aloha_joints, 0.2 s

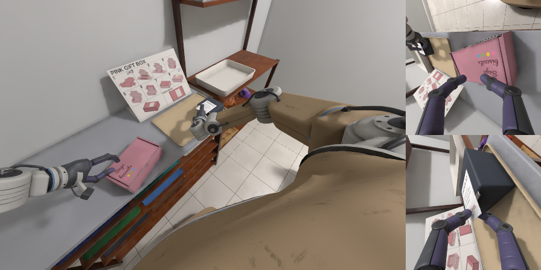R joints 64 28 -107 77 -2 -81 -57, 580 -343 80, 76 -53 -37, -31 21 -93, 5, tips 0 -11 146, 0 11 147. L joints 59 42 -61 111 -61 -20 68, 437 124 146, 35 -54 -76, -18 76 -62, 26, tips 0 21 147, 0 -21 147. Torso joints 558. Base. Head -32 52. Camera 83 -39 600, 53 -33 -79, -52 -85 0
[1.023, 0.740, -1.068, 1.941, -1.069, -0.348, 1.187, 0.20, 0.000, 0.021, 0.147, 0.000, -0.021, 0.147, 1.116, 0.493, -1.861, 1.352, -0.031, -1.415, -0.992, 0.04, 0.000, -0.011, 0.146, 0.000, 0.011, 0.147, 0.558, 0.000, 0.000, 0.000, -0.551, 0.901]

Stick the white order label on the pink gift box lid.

[1.023, 0.741, -1.068, 1.941, -1.069, -0.349, 1.187, 0.20, 0.000, 0.022, 0.147, 0.000, -0.021, 0.147, 1.116, 0.493, -1.861, 1.353, -0.031, -1.416, -0.992, 0.00, 0.000, -0.006, 0.146, 0.000, 0.006, 0.147, 0.558, 0.000, 0.000, 0.000, -0.550, 0.901]
